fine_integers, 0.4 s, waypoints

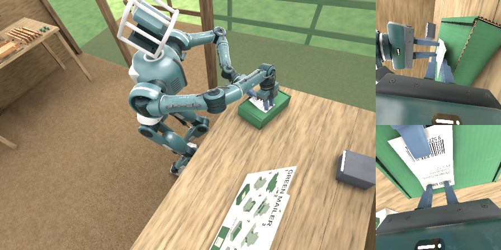R 591 -10 893, 21 -14 -97, 60 80 1, 28. L 515 45 903, 77 -57 -27, -21 16 -96, 13. Base. Camera 482 -748 1744, -27 53 -80, 96 24 -16
59140,-989,89343,9189,27463,-1018,2850,51532,4455,90333,-9607,19132,-14534,1300,0,0,0

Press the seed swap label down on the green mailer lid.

59064,-927,88855,9194,27507,-1008,2845,51465,4541,90680,-9602,19129,-14554,1300,8,-14,-1
